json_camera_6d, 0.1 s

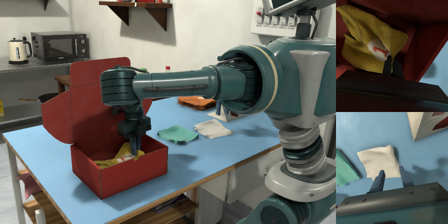R 257 0 1463, -6 95 32, 86 -11 49, 40. L -115 138 1102, 0 93 37, 74 -25 62, 5. Base. Camera 570, 3 -94 -33
{"right": {"position": [0.257, 0.000, 1.463], "rotation": [-0.498, -0.307, 0.811, 0.865, -0.108, 0.491], "gripper": 0.040}, "left": {"position": [-0.115, 0.138, 1.102], "rotation": [-0.671, -0.270, 0.690, 0.741, -0.250, 0.623], "gripper": 0.005}, "base": [0.000, 0.000, 0.000]}

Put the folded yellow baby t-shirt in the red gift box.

{"right": {"position": [0.257, 0.000, 1.463], "rotation": [-0.498, -0.307, 0.811, 0.865, -0.108, 0.491], "gripper": 0.040}, "left": {"position": [-0.114, 0.142, 1.106], "rotation": [-0.665, -0.266, 0.698, 0.746, -0.280, 0.604], "gripper": 0.000}, "base": [0.000, 0.000, 0.000]}
